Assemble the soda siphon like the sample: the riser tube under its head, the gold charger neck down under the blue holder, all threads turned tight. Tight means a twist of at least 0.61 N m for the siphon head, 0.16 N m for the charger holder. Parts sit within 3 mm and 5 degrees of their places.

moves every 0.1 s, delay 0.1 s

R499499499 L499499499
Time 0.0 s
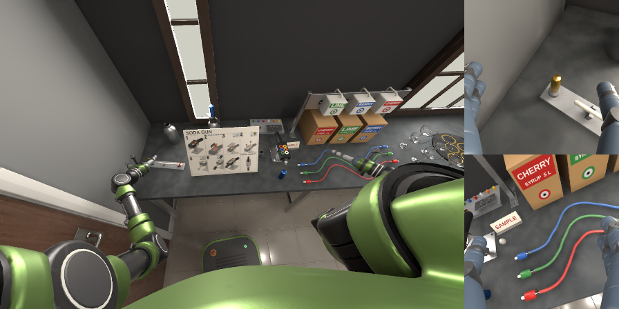C557 R648669353501559581595525481126t500425646i512574647m488574647e588651267 L369697364459554573590509544126t500575645i512426647m488426647e430657248

L501495499499501501500
L502488500498503503500
L504486501495507507500
L504489502493511511500t500499500i500501500m500501500
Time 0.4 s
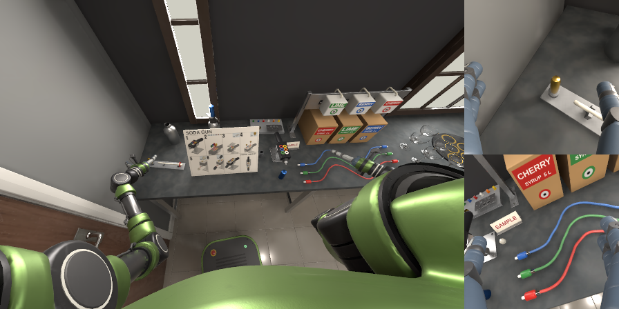C557 R648669353501559581595525481126t500425646i512574647m488574647e588651267 L370695364459554573590511542126t500575645i512426647m488426647e430657248

L504496502490514513500t500491500i500509500m500509500
L504501502490516515500t500488500i500512500m500512500
L504505502489517515500t500489500i500511500m500511500
L505507502489517515500t500489500i500511500m500511500
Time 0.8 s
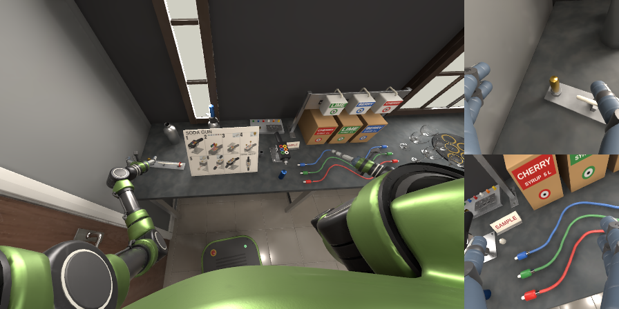C557 R648669353501559581595525481126t500425646i512574647m488574647e588651267 L371694365462556574592529526112t500566646i512436647m488436647e429656251

L506509502489517514500t500489500i500511500m500511500
L506510503490517514500t500489500i500511500m500511500
L506512503490518514500t500489500i500511500m500511500
L506511504490518514500t500489500i500511500m500511500
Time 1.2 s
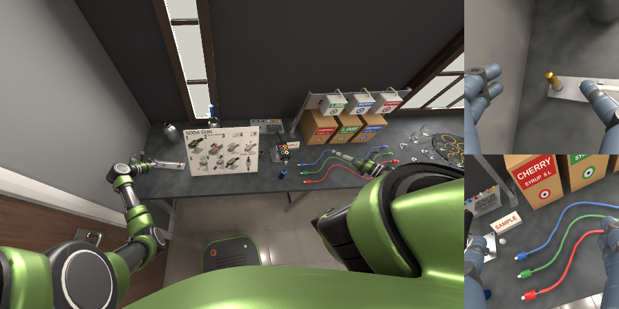C557 R648669353501559581595525481126t500425646i512574647m488574647e588651267 L373697366467558574589546503087t500553646i512448647m488448647e427655254

L505510504490518513500t500489500i500511500m500511500
L504510505490518513500t500489500i500511500m500511500
L503508505490519513500t500489500i500512500m500512500
L502507506490519513500t500488500i500512500m500512500
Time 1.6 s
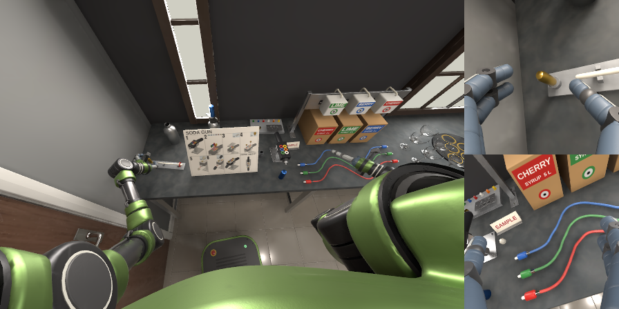C557 R648669353501559581595525481126t500425646i512574647m488574647e588651267 L375701368473562574579558480062t500540646i512461647m488461647e425653258

L501506506490519513500t500488500i500512500m500512500
L500505507490519513500t500487500i500513500m500513500
L499503508490519513500t500495499i500504499m500504499
L498502508490519512500t500486495i500511497m500511497
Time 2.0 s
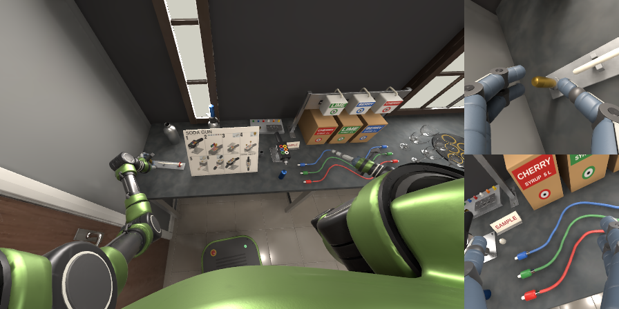C557 R648669353501559581595525481126t500425646i512574647m488574647e588651267 L376703370479566572563565457033t500526646i512475647m488475647e423651264

L498501508490519512500t500497499i500502499m500502499
L499500508490519512500t500488497i500509498m500509498
L503500507490519513500t500502502i500500501m500500501
L506499506490519513500t500495499i500504499m500504499
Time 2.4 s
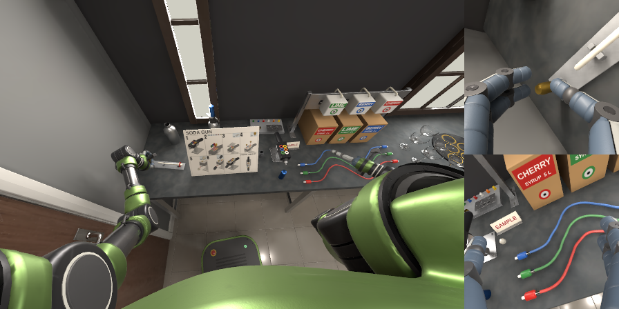C557 R648669353501559581595525481126t500425646i512574647m488574647e588651266 L376704373485572568542567439018t500517643i512482645m488482645e420647271

L512499504490519512500t500505502i500498501m500498501
L517498503490519512500i500498501m500498501
L524498501490518512500
L530498500490519513500
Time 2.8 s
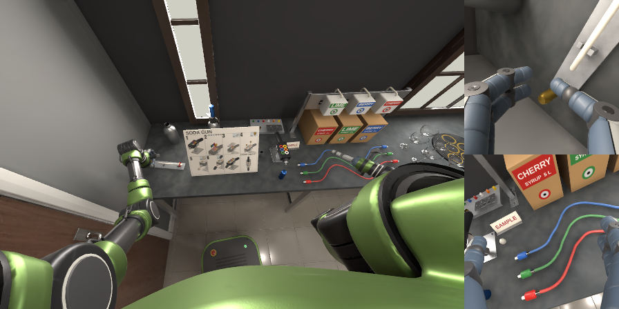C557 R648669353501559581595525481126t500425646i512574647m488574647e588651266 L380704375489577562518563425022t500520645i512481646m488481646e421645275

L537498498490519513500
L543498495490519513500
L549498493490518513500
L553498492490518513500
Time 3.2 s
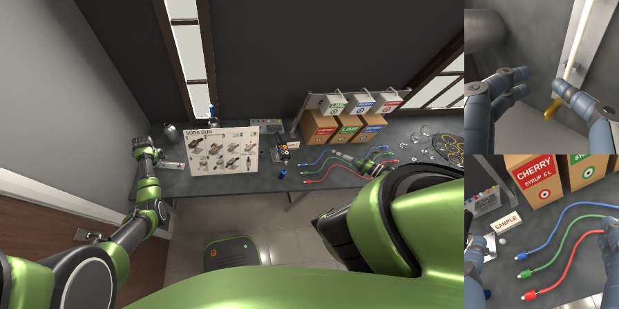C557 R648669353501559581595525481126t500425646i512574647m488574647e588651266 L392703374489582556492555417023t500521645i512480646m488480646e427646276

L554499492490517514500
L552501492489517514500
L546504492489517515500
L541507493489517515500
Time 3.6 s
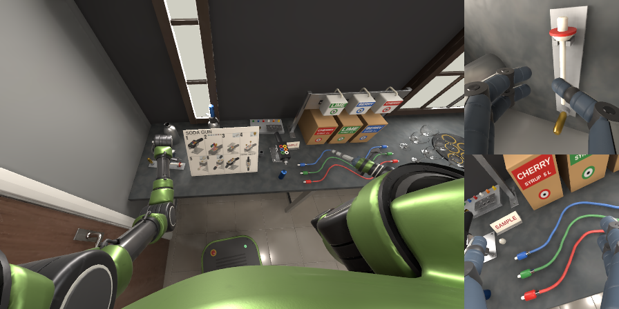C557 R648669353501559581595525481126t500425646i512574647m488574647e587651267 L409703372486587548467542415023t500521645i512480646m488480646e435648274

L533512493491514512500
L527517495494509509500
L518517496497505505500
hold
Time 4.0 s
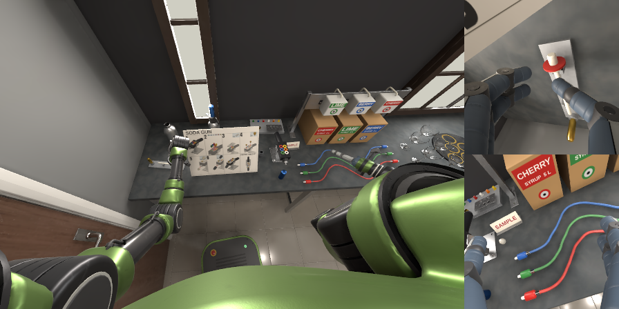C557 R648669353501559581595525481126t500425646i512574647m488574647e587651266 L420707370481589542450528418023t500521645i512480646m488480646e441649274

L503505498
hold
hold
hold
hold
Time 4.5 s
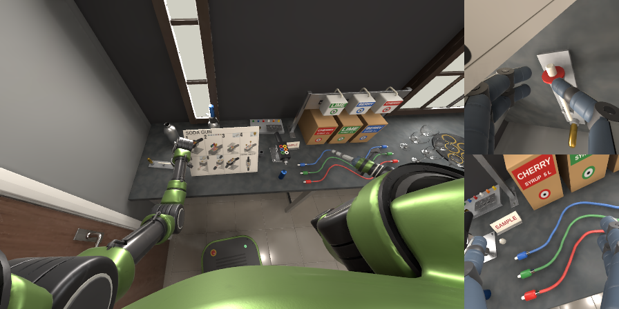C557 R648669353501559581595525481126t500425646i512574647m488574647e587651266 L422710369480589542449527418023t500521645i512480646m488480646e443649274

hold
L498499499
hold
hold
L499499498
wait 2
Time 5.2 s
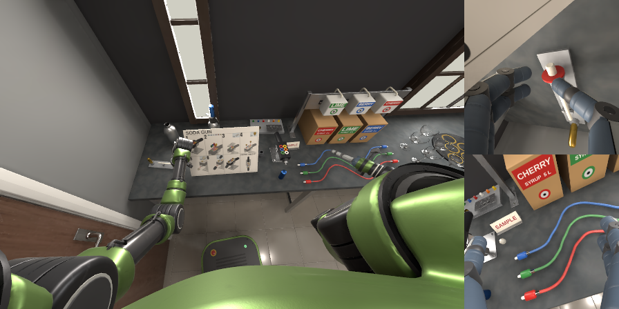C557 R648669353501559581595525481126t500425646i512574647m488574647e587651266 L421709369480589542449527418023t500521645i512480646m488480646e443649274

L499499499
L499501499
L498509498
L498518497
L498523497
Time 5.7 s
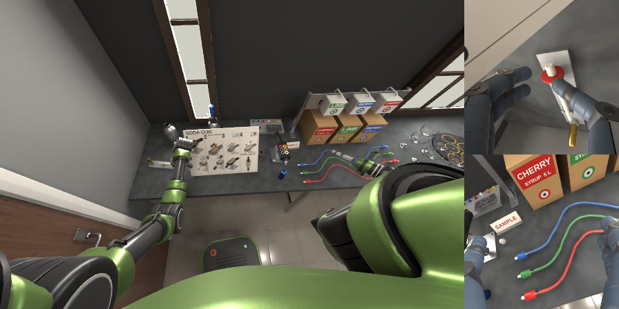C557 R648669353501559581595525481126t500425646i512574647m488574647e587651266 L421710369480589542449527418023t500521645i512480646m488480646e443649274

L498523497t500496500i500504500m500504500
L499517498
L499511499t500496500i500504500m500504500
L499505499t500496500i500504500m500504500
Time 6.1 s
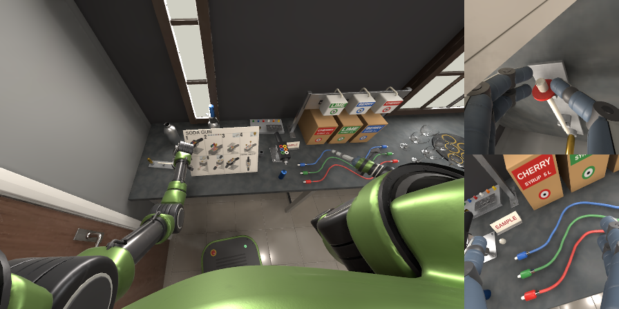C557 R648669353501559581595525481126t500425646i512574647m488574647e587651266 L421717369480589542449527418019t500518645i512482646m488482646e442649275

Lt500496500i500504500m500504500
Lt500496500i500504500m500504500
Lt500496500i500504500m500504500
Lt500496499i500503499m500503499
